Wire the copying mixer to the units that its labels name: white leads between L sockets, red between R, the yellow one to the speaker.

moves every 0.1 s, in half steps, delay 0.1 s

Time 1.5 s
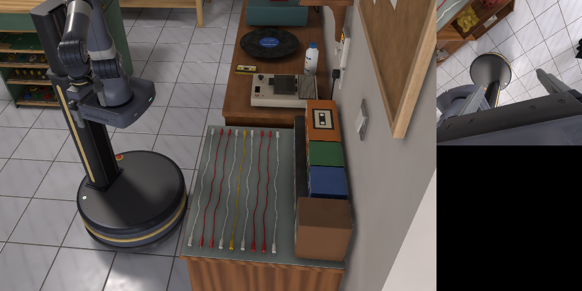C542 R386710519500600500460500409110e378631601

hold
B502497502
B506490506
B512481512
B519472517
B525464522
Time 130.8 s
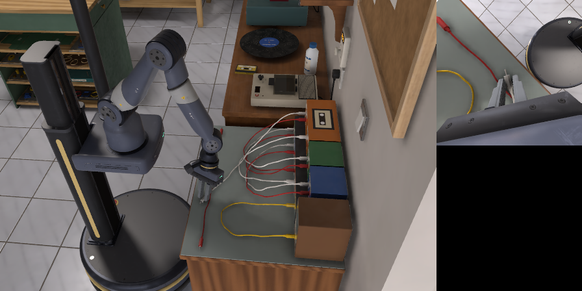C542 R472787493482595475418499557018e455653522

hold
hold
R500486502500496500500
R503460505500488500500
R517428515500472500500
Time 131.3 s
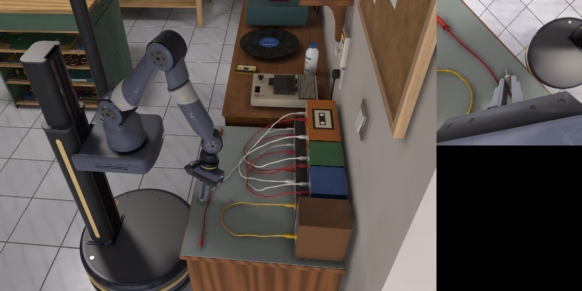C542 R472786493482595474417499556012e454653522

R535406530500450500500
R555410542500432500500
R576434552500424500500
R589464557500424500500
R596484560502422500500
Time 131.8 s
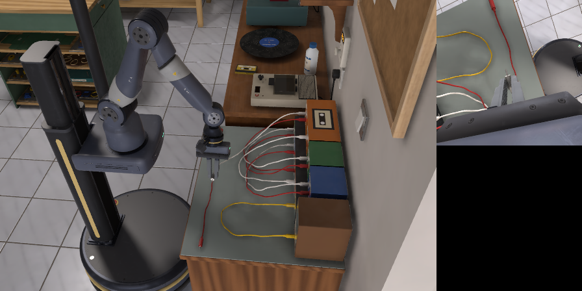C542 R484766501496595469401500510012e442641535

R596496558502422500500
R593500557502422500500
R591500557502424500500
R593502557500424500500
R599508555500422498500
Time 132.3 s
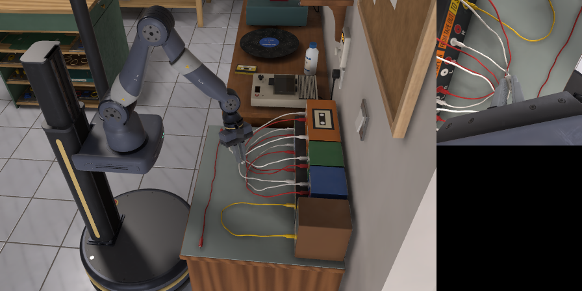C542 R510764517517595475419499442012e447643541

R604518550502422498500
R605534536502424500500
R601556514500428500500
R586564499500446498500
R564556493502474498500
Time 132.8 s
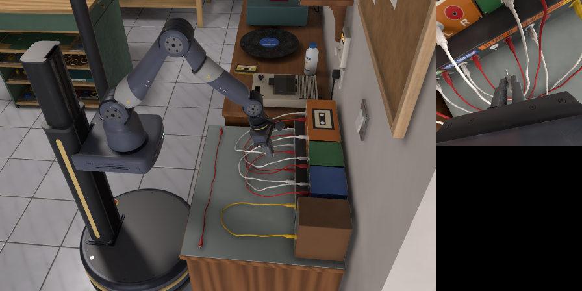C542 R538772528529595492476499403012e463655541

R537536492502492500500
R515516495
hold
hold
hold
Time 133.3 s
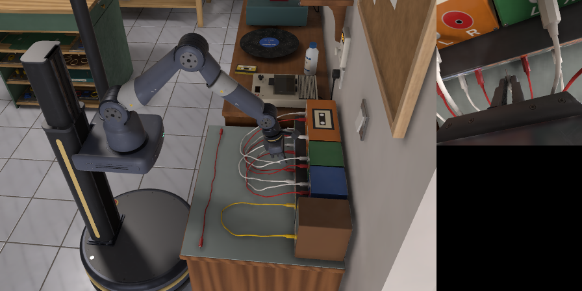C542 R548781527530595497489500401012e471665538

hold
R505496497498500502500
R515494495
R518494496
R516496497
R516498497
